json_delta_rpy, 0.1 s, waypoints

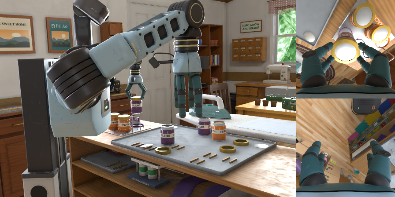R 368 -329 316, 0 0 -100, 0 100 0, 112, tips 19 -66 131, 19 66 131, -19 66 131, -19 -66 131. L 185 731 200, 0 0 -100, -99 14 0, 54, tips 19 36 130, 19 -35 131, -19 -36 131, -19 36 131. Base. Camera 284 -1063 445, -2 99 -14, 100 1 -4

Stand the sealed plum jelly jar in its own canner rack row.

{"right": {"position": {"x": -0.8, "y": -1.0, "z": -0.4}, "rotation": {"roll": 0.0, "pitch": 0.1, "yaw": 0.0}, "thumb": {"thumb_x": 0.0, "thumb_y": 0.1, "thumb_z": 0.0}, "index": {"index_x": 0.0, "index_y": -0.1, "index_z": 0.0}, "middle": {"middle_x": 0.0, "middle_y": -0.1, "middle_z": 0.0}, "ring": {"ring_x": 0.0, "ring_y": 0.1, "ring_z": 0.0}}, "left": {"position": {"x": -1.5, "y": -0.4, "z": -60.0}, "rotation": {"roll": -0.2, "pitch": -0.4, "yaw": -0.4}, "grip": 0.36, "thumb": {"thumb_x": -0.8, "thumb_y": -27.2, "thumb_z": -7.0}, "index": {"index_x": 0.0, "index_y": 42.0, "index_z": -15.8}, "middle": {"middle_x": 0.0, "middle_y": 42.6, "middle_z": -15.7}, "ring": {"ring_x": 0.0, "ring_y": -42.5, "ring_z": -15.7}}, "base": {"forward": 0.0, "left": -0.1, "turn_left": 0.0}}
